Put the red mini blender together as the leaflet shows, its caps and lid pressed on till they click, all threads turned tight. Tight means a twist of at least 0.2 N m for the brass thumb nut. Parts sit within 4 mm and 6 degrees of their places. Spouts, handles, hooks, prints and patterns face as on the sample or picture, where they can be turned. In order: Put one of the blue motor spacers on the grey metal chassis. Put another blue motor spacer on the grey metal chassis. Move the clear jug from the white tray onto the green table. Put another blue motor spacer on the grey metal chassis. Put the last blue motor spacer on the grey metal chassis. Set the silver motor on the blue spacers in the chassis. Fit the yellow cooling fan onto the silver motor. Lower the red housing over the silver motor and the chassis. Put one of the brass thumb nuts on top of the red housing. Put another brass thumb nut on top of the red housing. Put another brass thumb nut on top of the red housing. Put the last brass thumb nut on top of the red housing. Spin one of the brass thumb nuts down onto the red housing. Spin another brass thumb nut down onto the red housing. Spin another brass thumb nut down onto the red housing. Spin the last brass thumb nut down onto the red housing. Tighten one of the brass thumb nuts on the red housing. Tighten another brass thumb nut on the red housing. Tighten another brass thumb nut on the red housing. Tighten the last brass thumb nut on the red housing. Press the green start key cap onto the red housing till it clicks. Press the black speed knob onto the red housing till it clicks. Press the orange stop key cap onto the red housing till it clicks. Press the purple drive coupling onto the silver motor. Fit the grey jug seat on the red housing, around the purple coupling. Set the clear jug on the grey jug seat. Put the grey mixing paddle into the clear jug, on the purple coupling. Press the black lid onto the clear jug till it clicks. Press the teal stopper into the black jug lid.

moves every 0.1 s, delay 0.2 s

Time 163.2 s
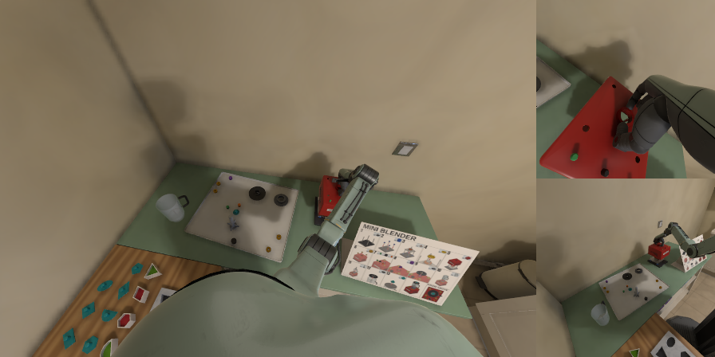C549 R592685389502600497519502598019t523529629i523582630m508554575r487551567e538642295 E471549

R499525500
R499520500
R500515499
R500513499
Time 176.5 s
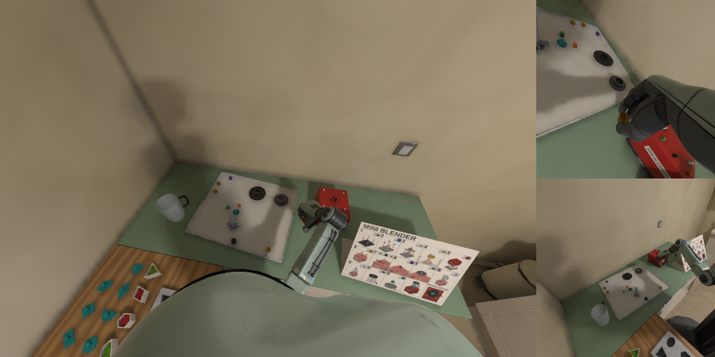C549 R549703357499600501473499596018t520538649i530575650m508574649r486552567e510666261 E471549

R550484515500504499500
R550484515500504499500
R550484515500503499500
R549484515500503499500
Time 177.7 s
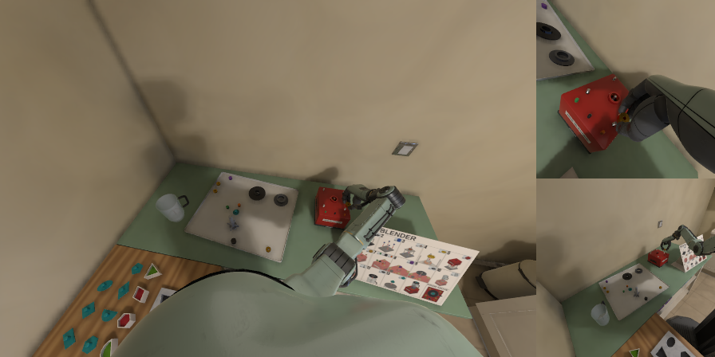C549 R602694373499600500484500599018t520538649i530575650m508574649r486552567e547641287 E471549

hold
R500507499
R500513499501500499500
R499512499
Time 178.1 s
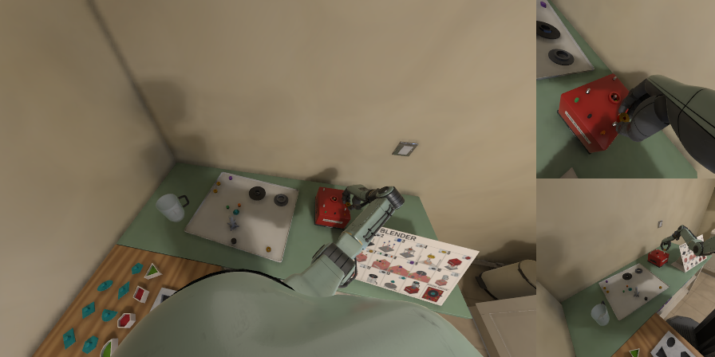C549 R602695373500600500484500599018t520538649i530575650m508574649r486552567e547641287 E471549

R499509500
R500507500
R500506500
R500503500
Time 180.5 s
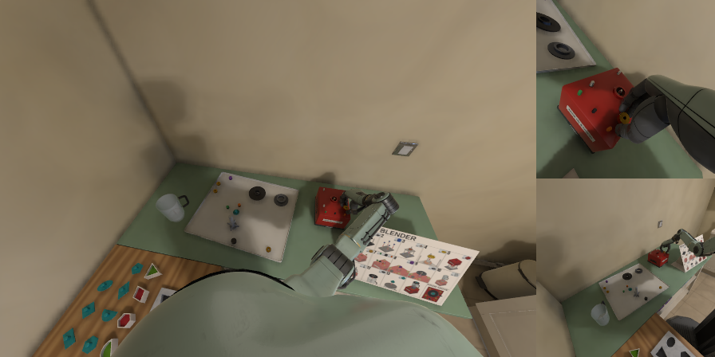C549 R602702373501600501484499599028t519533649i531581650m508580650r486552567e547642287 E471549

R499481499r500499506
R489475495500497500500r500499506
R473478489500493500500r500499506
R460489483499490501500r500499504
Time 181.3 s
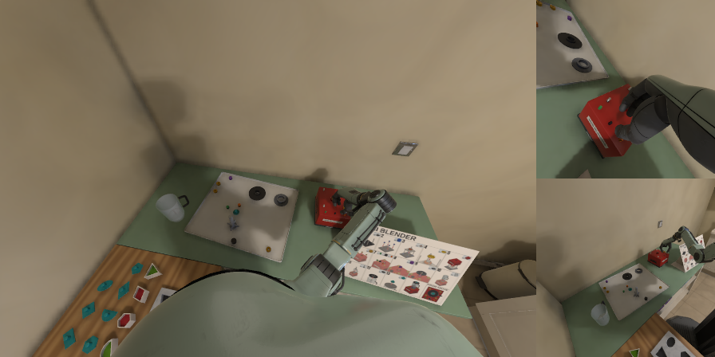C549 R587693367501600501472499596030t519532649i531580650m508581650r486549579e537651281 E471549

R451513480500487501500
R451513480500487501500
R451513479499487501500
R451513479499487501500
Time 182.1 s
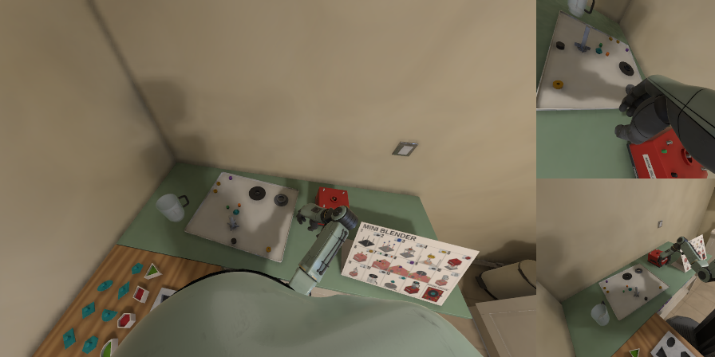C549 R544704349501600501438500579030t519532649i531580650m508581650r487549579e513665263 E471549

R452512480499488500500
R451512480499488500500
R452513480500488501500
R457517482500489501500
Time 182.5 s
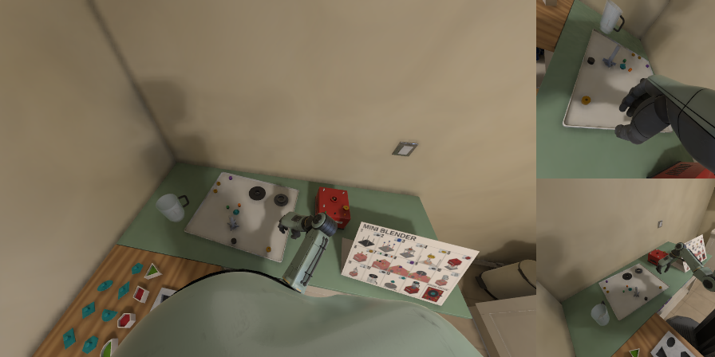C549 R523709340501600500424500565030t519532649i531580650m508581650r486549579e502668253 E471549

R465524485500491501500
R477528490500494501500
R489529495500497501500
R497521499
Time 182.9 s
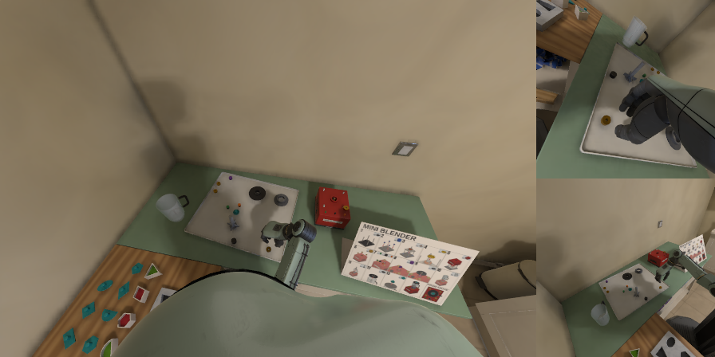C549 R504717332501600501415501552030t519532649i531580650m508581650r487549579e496669244 E471549

R499509500
R500501500
hold
hold
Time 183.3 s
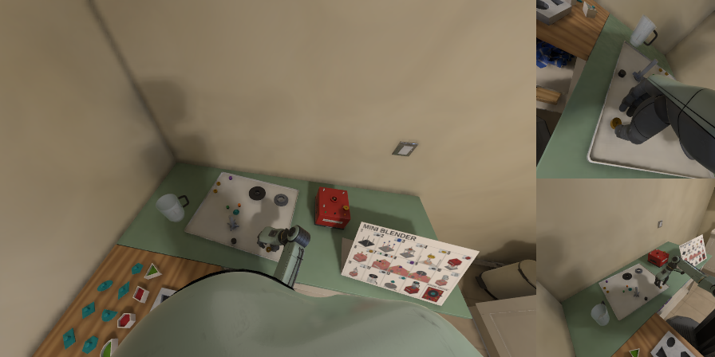C549 R501726331500600500413500550030t519532649i531580650m508581650r487549579e495669241 E471549

R501507500499500500500
R502514500
R501515500
R500512500
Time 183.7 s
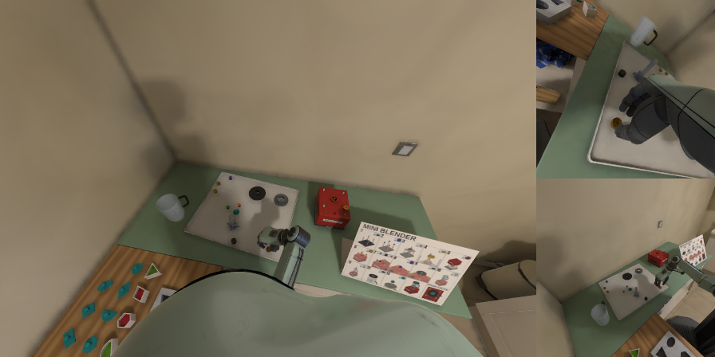C549 R501727331500600500413500550030t519532649i531580650m508581650r486549579e495669242 E471549

R500510500
R500508499
R500504500
hold
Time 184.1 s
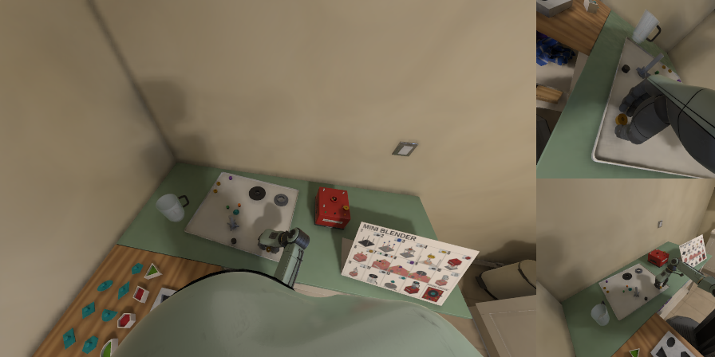C549 R501733331500600499413500550030t519532649i531580650m508581650r486549579e495669242 E471549

hold
R500500500t500502500i500499500m500499500
Rt500505500i500495500m500495500
Rt500505500
Rt500505500i500495500m500495500
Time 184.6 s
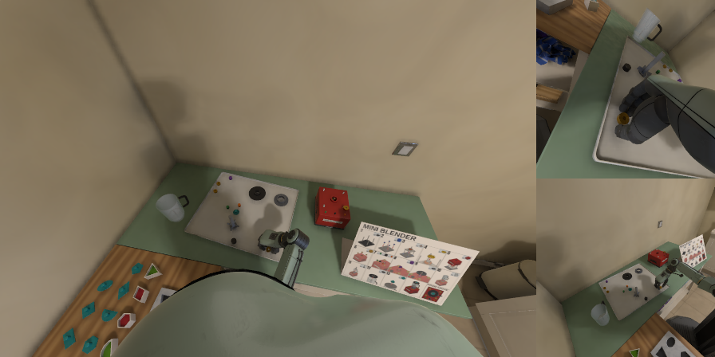C549 R501734331500600500413500550028t520533649i531580650m508580650r487549579e495669242 E471549

Rt500505500i500495500m500495500
Rt500501500i500499500m501500500
Rt500507498i499498499m500498499r500500499
Rt501513496i499495498m500496497r500500496
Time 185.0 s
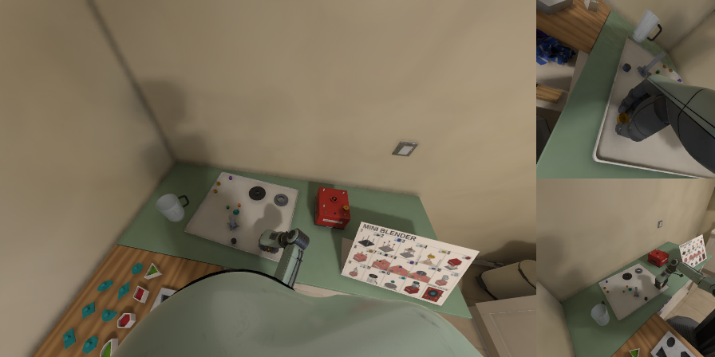C549 R501734331500600500413500550020t520536649i531575650m508575650r486549579e495669242 E471549

Rt501516495i499493498m499493497
Rr500500496
R500499500i499491498m500492498r500500497
R500494500m500492497r500500497
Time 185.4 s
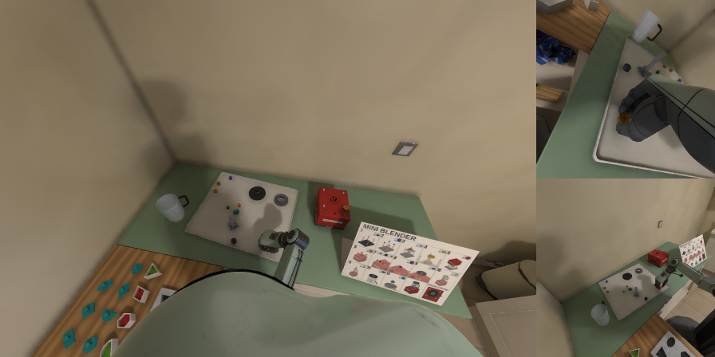C549 R501734331500600500413500550018t519538648i531575650m508575649r487549576e495669242 E471549

R500489500r500501497
R500484500
R500482500t502515496r500501497
R500488500
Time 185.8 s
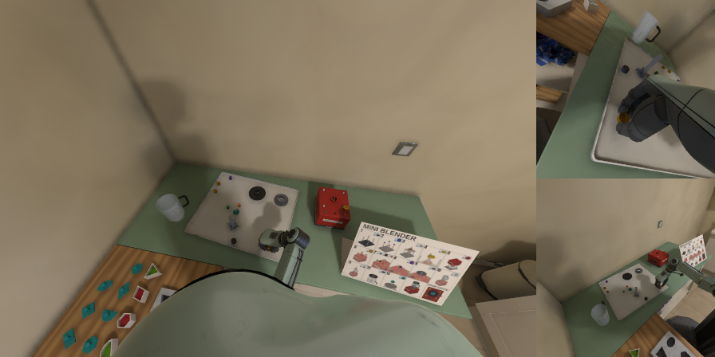C549 R501730331500600500413500550018t519538648i531575650m508575650r486549572e495669242 E471549

Rr500501497
hold
hold
R510494507500502501500
R522489514500504501500
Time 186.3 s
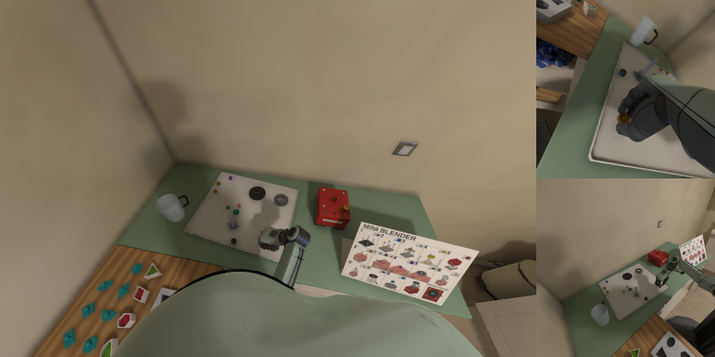C549 R501726331500600500413500550018t520538649i531575650m508575649r486551568e495669242 E471549

R533484521500506500500
R540481526500508500500
R542480528500509500500
R542480527499509499500
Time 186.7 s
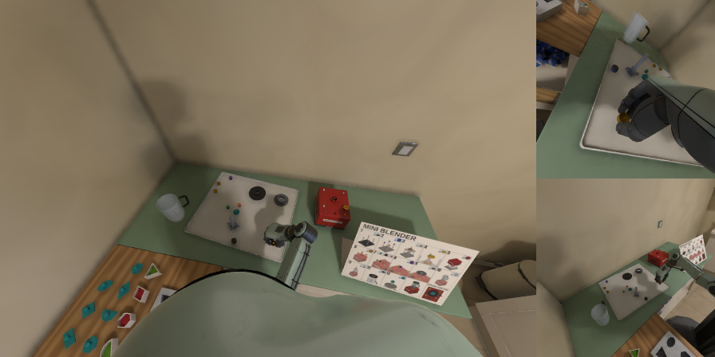C549 R510722336499600500416500554018t520538649i531575650m508575649r486551568e498668248 E471549

R542479527499509499500
R542479527500509500500
R543479527500509500500
R543479527500509499500
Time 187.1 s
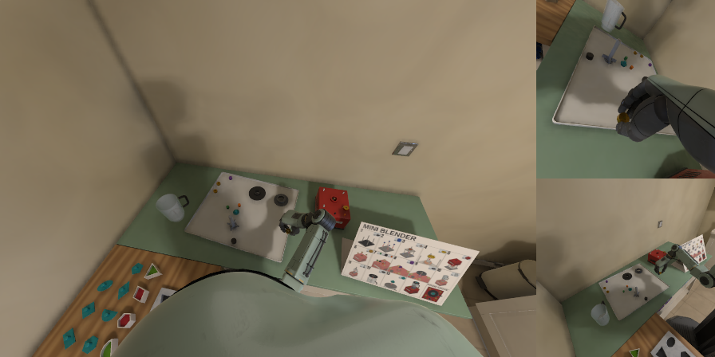C549 R529713348499600499424500565018t520538649i531575650m508575649r486551568e508666262 E471549

R543479527500509499500
R542479527501509499500
R542479527501509499500
R542479527500509499500
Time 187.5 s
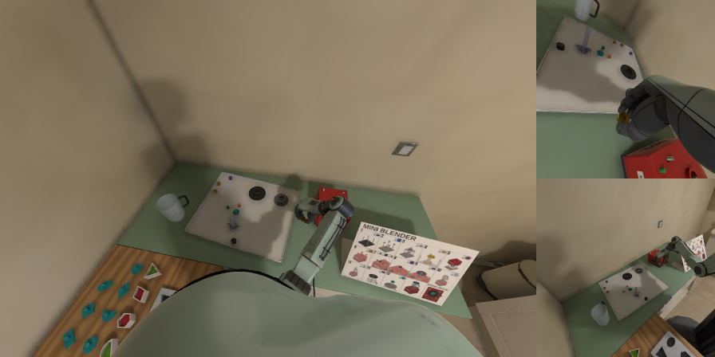C549 R548704360499600499434500575018t520538649i531575650m508575649r486551568e520660274 E471549

R542479527500509500500
R539481526501508500500
R530492519501506499500
R518503511500504499500
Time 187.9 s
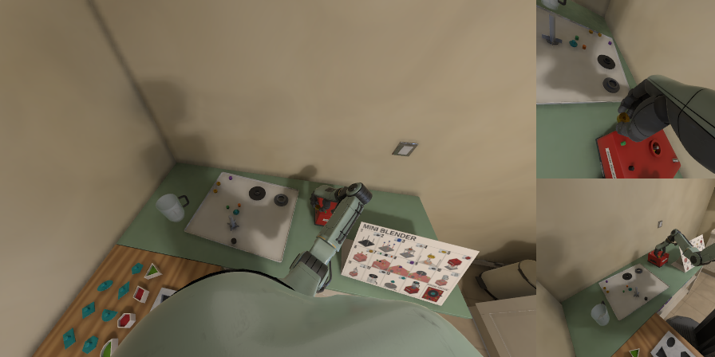C549 R566695373498600499445500584018t520538649i531575650m508575649r486551568e533650286 E471549

R507505505500502499500
R501502501501501499500
hold
hold
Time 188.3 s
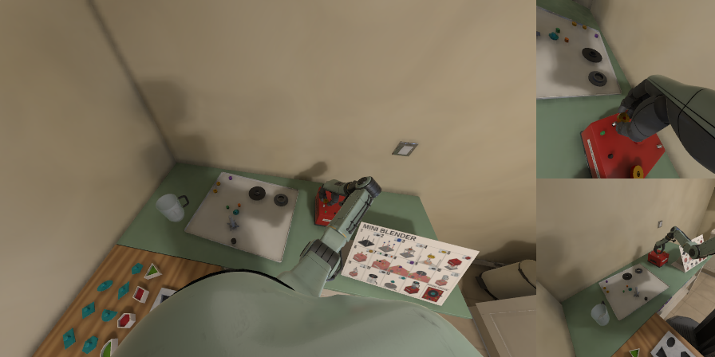C549 R576694378498600499451500587018t520538649i531575650m508575649r486551568e539644291 E471549

R500506500
R499512500500500499500
R499512499
R499510499
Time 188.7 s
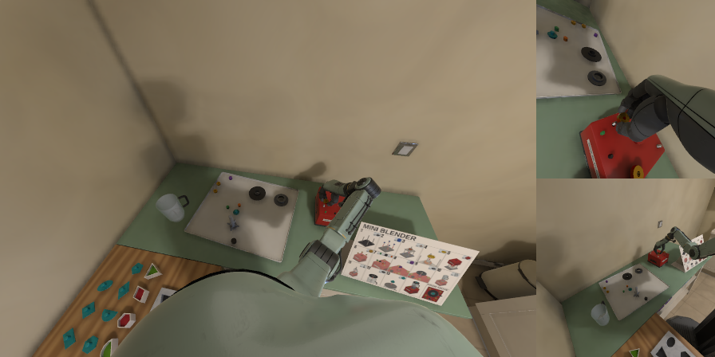C549 R576695379499600500451500587018t520538649i531575650m508575649r486551568e539645291 E471549

R499508500
R499506500
R500503500
R500501500
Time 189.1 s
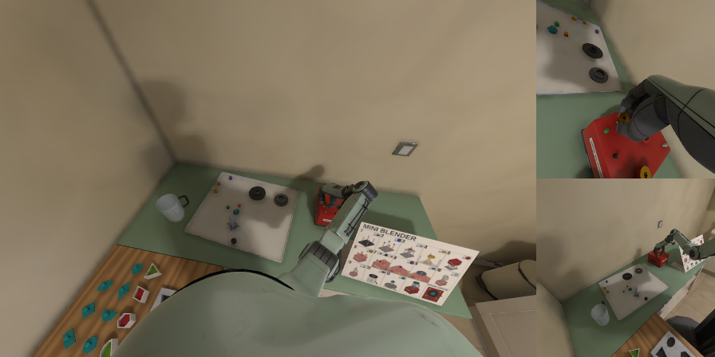C549 R575700378500600499451500587018t520538649i531575650m508575649r486551568e538645290 E471549

hold
hold
R500502500
R500504500t503515496i498491497m500494498r500501499
R500503501
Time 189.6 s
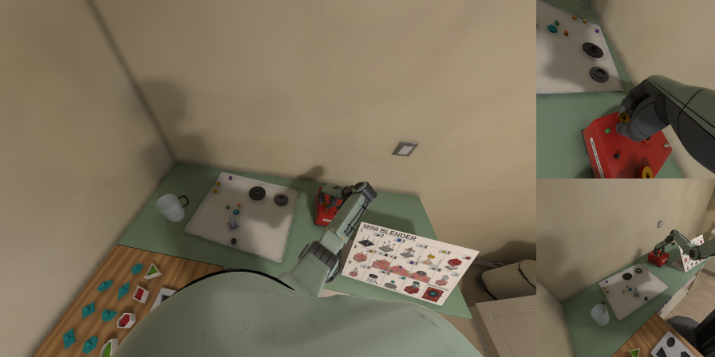C549 R575701378500600500451500587018t520538649i531575650m508575649r486551568e538645290 E471549

hold
R500500500
hold
Rt502512497i499494498m500496499
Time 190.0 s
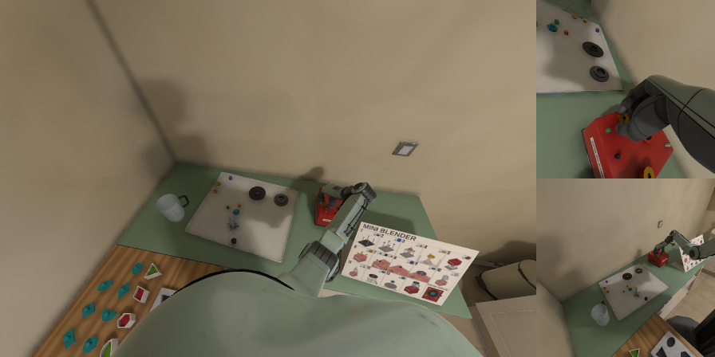C549 R576702379500600500451500587019t520537649i531575650m508575650r486552567e538645291 E471549

Rt500504499i500498499m500499499
Rt500499500i500501500m500501500
hold
Rt500499500i500501500m500501500
Rt500499500m500501500
Rt500497500i500503500m500503500
Rt500495500i500505500m500505500r500499504
Rt500497500m500504500r500499506
Rr500499506
R499497500r500499506
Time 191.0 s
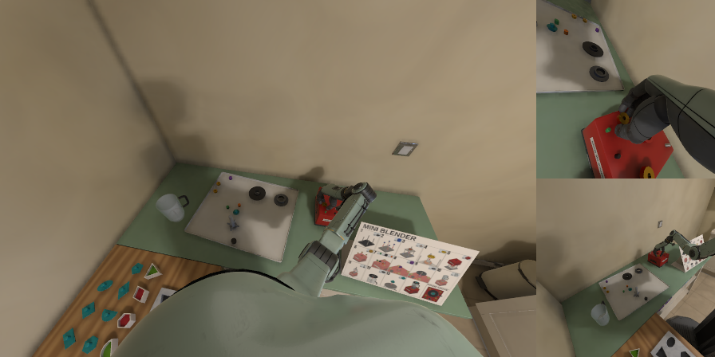C549 R576702379500600500451500587029t520532649i531580650m508580650r487551569e538645290 E471549

R497487501r500499506
R492477502500501500500r500498505
R476474506500503500500r500499503
R460477511500505500500
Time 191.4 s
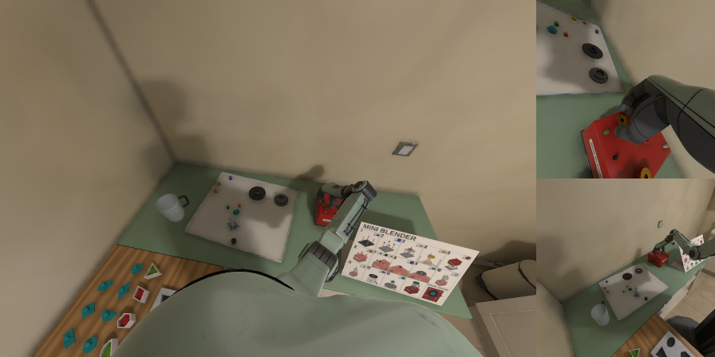C549 R575698379500600500451500587031t520531649i531581650m508581650r487549577e538645290 E471549

R451481514500506500500
R449483515500506500500
R449484514500506500500
R450484514500506501500
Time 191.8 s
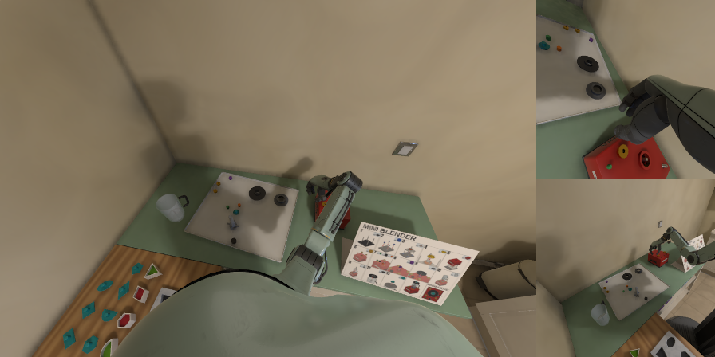C549 R557689384500600500458500591031t520531649i531581650m508581650r487549579e529650289 E471549

R451485514500506501500
R450485514500506500500
R450484515501505500500
R449484515501505500500
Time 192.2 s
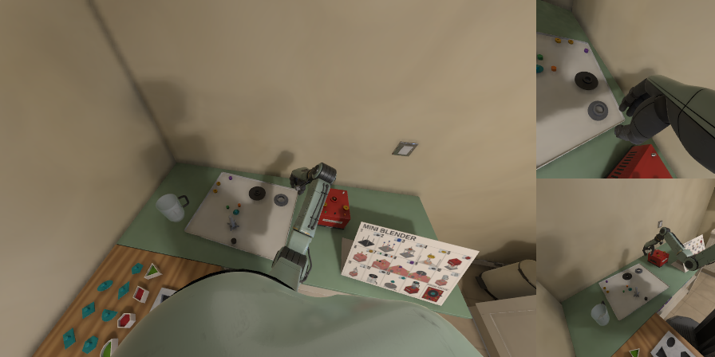C549 R535682390500600499467501594031t520531649i531581650m508581650r487549579e518654290 E471549

R450484514500506501500
R450484514500506501500
R450484514500506500500
R450484514500506500500
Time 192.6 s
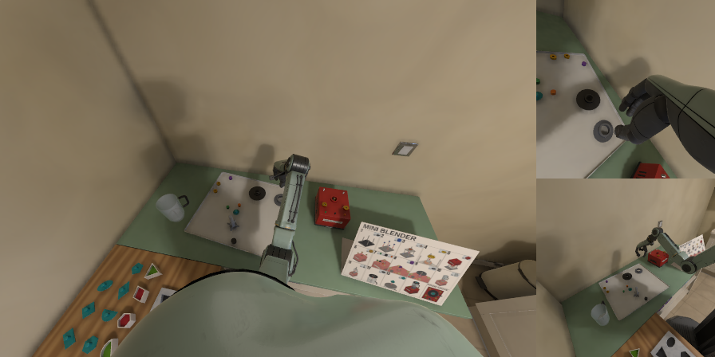C549 R513675396500600500476500597031t520531649i531581650m508581650r487549579e508654292 E471549

R450483515501506500500
R450484514501506500500
R450484514500506500500
R450484514500505501500
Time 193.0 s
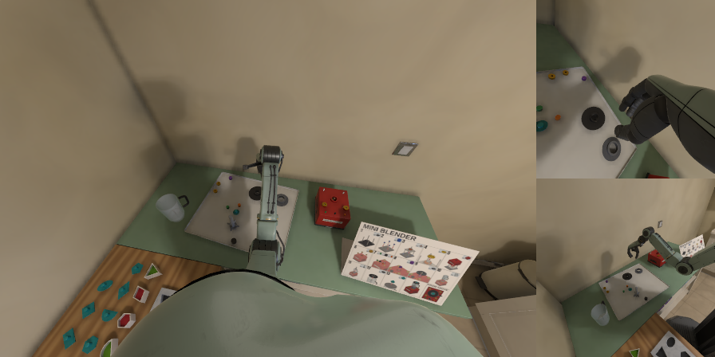C549 R491668403501600500485500599031t520531649i531581650m508581650r487549579e498652297 E471549

R450484514500505500500
R450484514500506500500
R450484514500506500500
R450484514501506500500
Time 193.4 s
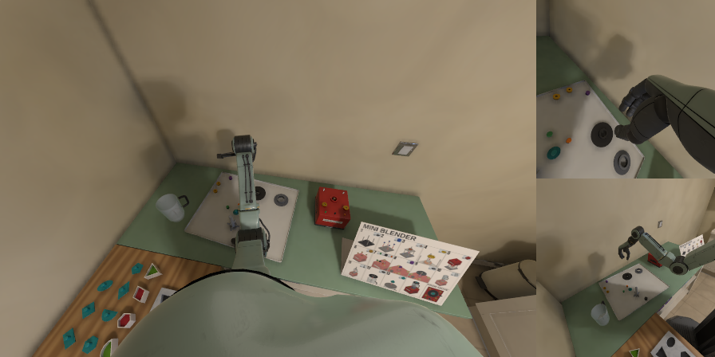C549 R468661409501600500494500600031t520531649i531581650m508581650r487549579e487647304 E471549

R450484514501506500500
R450484514501506500500
R450483514501506500500
R450484514500505501500
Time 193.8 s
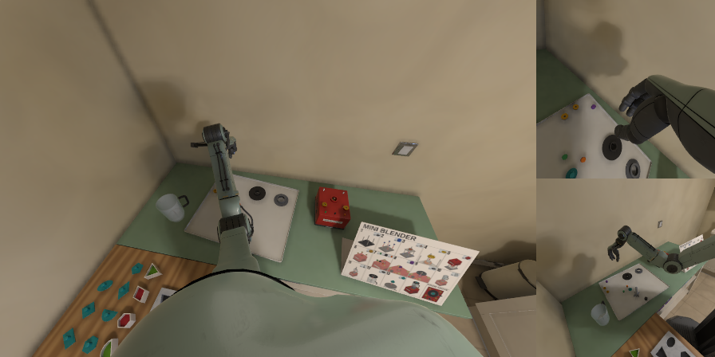C549 R446654415501600500504500600031t520531649i531581650m508581650r487549579e474638312 E471549

R450484514500505501500
R453484513501506500500
R461486511501505500500
R472490508501503500500
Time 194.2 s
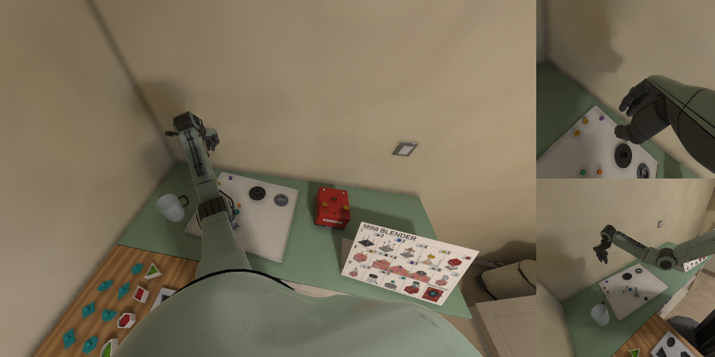C549 R424647421500600499512501599031t520531649i531581650m508581650r487549579e460624319 E471549

R486495504
hold
hold
hold
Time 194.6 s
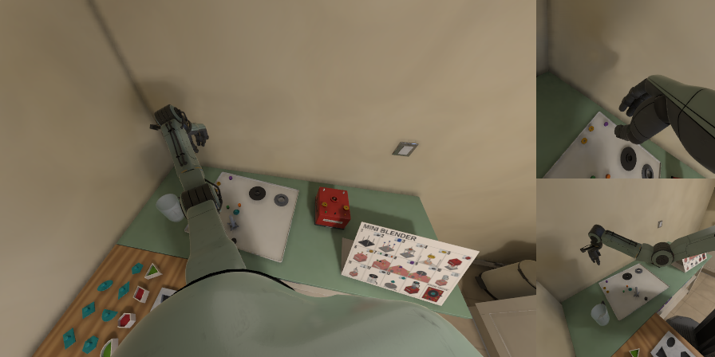C549 R414643424501600500517500599031t520531649i531581650m508581650r487549579e452613322 E471549

hold
R499501500
R499503500
R500507500e500506500
